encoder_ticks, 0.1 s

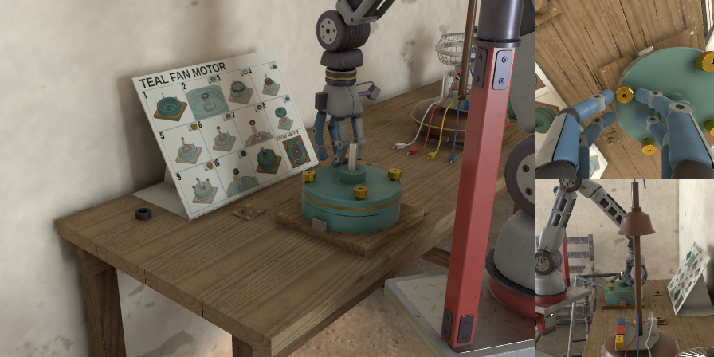R joints -23 18 119 0 42 -169, 732 180 111, 1 0 -100, -98 -21 -1, 28, tips 18 -22 147, 18 22 147, -18 22 147, -18 -22 147. Torso joints 298. Base. Camera -348 608 530, 90 -23 -38, -26 -97 0
1784,2251,3405,2048,2530,124,28,18,-22,147,18,22,147,-18,22,147,-18,-22,147,298,0,0,2048

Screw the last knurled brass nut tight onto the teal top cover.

1784,2254,3404,2048,2527,150,19,18,-17,147,18,17,147,-18,17,147,-18,-17,147,298,0,0,2048
